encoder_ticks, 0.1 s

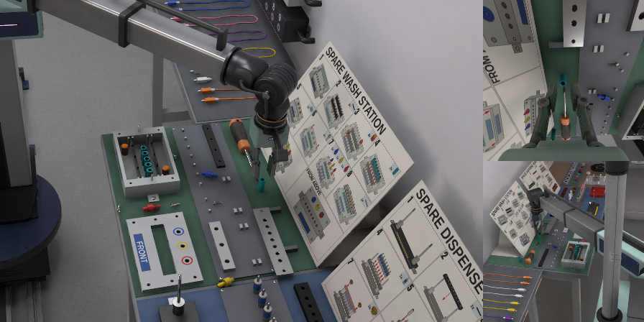R joints -48 87 213 213 0 -87 47, 647 654 67, 0 0 -100, 1 -100 0, 24. Torso joints 699. Base. Camera 1760 216 1137, -71 25 -66, 25 96 9
1507,3040,213,213,2050,1057,2581,24,699,0,0,2048

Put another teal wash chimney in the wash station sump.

1507,3037,214,214,2050,1060,2581,24,699,0,0,2048
